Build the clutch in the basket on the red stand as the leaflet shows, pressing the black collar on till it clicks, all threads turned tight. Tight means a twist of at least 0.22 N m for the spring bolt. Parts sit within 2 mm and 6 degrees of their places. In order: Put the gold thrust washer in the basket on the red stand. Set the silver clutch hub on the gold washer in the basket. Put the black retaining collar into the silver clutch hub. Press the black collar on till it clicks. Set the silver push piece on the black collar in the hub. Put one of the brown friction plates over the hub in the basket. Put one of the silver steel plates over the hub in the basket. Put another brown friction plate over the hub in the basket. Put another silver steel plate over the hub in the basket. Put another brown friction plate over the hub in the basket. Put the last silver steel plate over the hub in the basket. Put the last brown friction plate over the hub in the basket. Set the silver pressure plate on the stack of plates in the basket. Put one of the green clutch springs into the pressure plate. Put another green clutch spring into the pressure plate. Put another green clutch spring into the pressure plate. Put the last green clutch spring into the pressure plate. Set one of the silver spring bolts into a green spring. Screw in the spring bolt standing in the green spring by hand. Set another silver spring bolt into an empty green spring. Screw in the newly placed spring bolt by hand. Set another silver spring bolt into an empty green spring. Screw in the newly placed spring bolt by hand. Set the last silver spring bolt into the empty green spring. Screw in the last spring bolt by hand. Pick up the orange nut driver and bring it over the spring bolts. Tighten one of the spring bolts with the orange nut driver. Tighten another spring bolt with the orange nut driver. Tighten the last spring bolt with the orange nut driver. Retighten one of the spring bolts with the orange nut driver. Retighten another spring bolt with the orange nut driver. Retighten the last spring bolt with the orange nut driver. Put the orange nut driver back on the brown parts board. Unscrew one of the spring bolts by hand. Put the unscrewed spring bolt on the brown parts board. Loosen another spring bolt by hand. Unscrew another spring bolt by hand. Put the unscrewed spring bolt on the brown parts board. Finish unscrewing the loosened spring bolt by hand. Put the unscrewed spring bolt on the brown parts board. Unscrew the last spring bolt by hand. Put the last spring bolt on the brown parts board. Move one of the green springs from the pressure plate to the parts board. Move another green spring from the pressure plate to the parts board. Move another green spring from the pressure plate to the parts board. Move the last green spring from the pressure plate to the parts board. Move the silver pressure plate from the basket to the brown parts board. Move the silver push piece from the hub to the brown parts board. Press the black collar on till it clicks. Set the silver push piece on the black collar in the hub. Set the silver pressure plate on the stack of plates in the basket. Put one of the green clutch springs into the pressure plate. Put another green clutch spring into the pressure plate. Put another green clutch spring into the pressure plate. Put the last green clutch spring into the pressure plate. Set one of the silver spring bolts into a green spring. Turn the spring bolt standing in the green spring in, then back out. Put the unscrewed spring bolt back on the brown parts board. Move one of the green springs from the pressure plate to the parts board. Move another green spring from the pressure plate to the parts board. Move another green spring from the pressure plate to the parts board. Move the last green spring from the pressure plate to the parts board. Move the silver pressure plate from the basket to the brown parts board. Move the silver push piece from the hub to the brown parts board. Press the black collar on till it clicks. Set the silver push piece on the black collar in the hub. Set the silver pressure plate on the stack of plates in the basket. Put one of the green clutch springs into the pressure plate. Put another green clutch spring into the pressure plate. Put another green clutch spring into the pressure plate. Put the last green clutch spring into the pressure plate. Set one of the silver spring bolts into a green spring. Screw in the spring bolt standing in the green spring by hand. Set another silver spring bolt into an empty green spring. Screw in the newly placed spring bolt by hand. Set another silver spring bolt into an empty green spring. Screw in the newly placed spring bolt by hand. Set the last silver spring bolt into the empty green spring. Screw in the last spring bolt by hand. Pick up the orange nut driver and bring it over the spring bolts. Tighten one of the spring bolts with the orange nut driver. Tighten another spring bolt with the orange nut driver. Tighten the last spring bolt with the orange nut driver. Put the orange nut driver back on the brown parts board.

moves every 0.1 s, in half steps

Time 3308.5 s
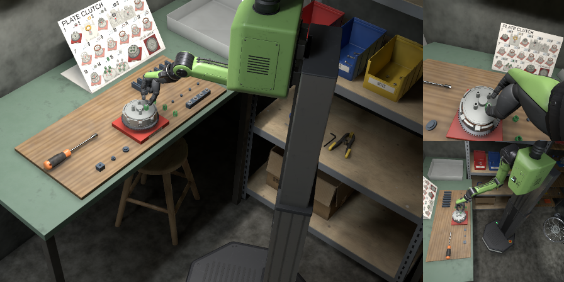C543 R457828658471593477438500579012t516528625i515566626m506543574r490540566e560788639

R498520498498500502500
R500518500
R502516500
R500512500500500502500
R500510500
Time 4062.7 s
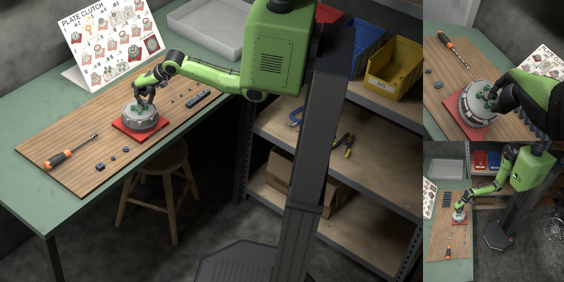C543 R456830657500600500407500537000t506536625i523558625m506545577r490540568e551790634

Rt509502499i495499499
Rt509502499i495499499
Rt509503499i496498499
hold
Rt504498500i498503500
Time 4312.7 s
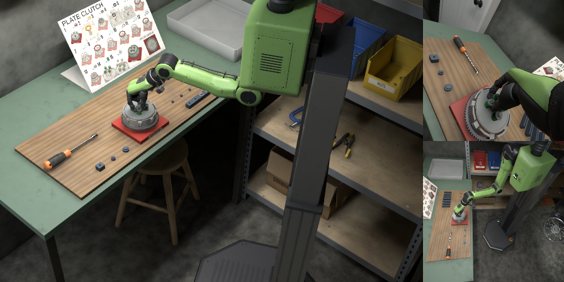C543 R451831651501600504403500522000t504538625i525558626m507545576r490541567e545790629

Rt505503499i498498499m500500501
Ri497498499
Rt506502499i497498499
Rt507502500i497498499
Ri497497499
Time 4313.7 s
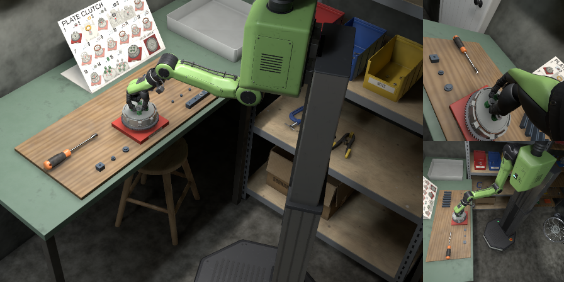C543 R451831651501600504403500522008t508532625i522564626m507545576r490541567e545790629

Rt496500500i504501500
Rt494503500i506497500
Rt494505500i506496500
Rt497505499i503495499
Rt501506499i499495499
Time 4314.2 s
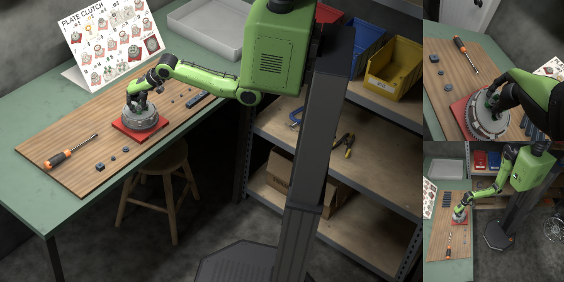C543 R451831650501600504403500523002t502536625i529560625m507545576r490541567e545790629

Rt503507499i496494499
Rt505506500i496494499
Rt505504500i497496499
Ri498497499
Rt504503500
Ri498497499
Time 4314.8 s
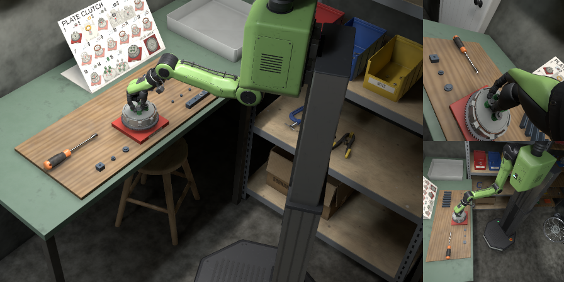C543 R451831651501600504403500522000t504538625i525558625m507545576r490541567e545790629

Rt505503500
Ri498497499
Ri498497499
Ri498497499
Rt505503499
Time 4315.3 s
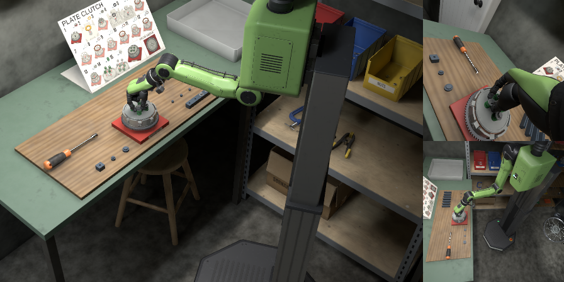C543 R451831650501600504403500522000t505537625i524559626m507545576r490541567e545790629

Rt500499500i501501500
Rt497497500i503504500
Rt497497500i504503500
hold
Rt498500500i503500500
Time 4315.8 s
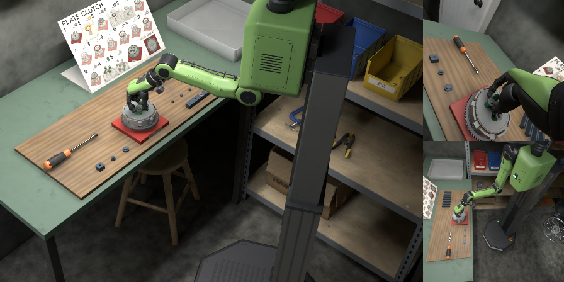C543 R451831650501600504403500522004t502534625i528562626m507545576r490541567e545790629

Rt497501500i502499500
Rt498503500i501498500
Rt500504499i499497499
Rt503506499i497495499
Rt505507500i496493499
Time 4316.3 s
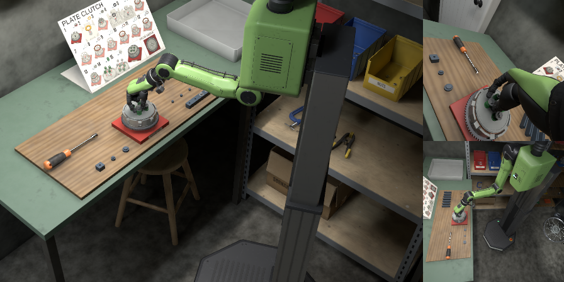C543 R451831651501600504403500523000t503539625i527558625m507545577r490541567e545790629

Rt505503500i496496499
Rt505503500
Ri498497499
hold
hold
Rt504503500i499497499
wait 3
Rt503504500i499496499
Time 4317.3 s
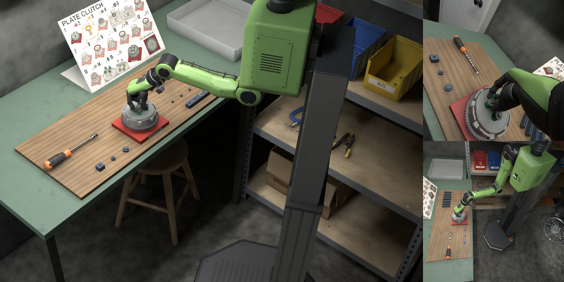C543 R451831651501600504403500522000t504538625i525558625m507545577r490541567e545790629

Rt501501500i501499500
Rt497498500i503502500
Rt497497500i503504500
Rt501495500i500506500
Rt505493500i494507500
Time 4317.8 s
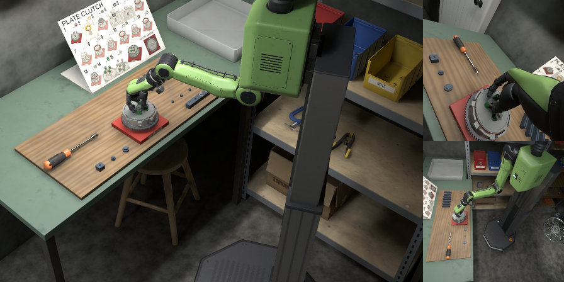C543 R451831650501600504403500522004t503535625i527563626m507545577r490541567e545790629

Rt511493500i490506500
Rt511495500i489504500
Rt499501500i500499500
Rt502498499i497499500m499499498r500499499
Rt503498499
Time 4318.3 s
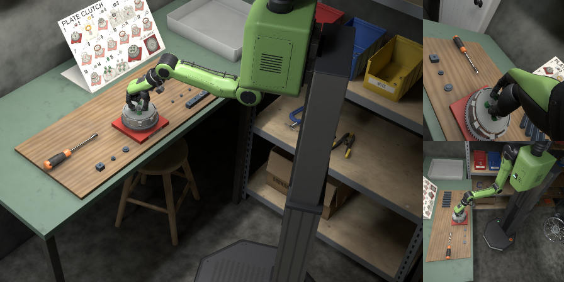C543 R451831651501600504403500522010t511530625i518566626m506544576r490541567e545790629

Ri497500500
Rt502506500i498497500
Rt501505500i500495500
Rt500506500i499494500
Rt500501500i500494500
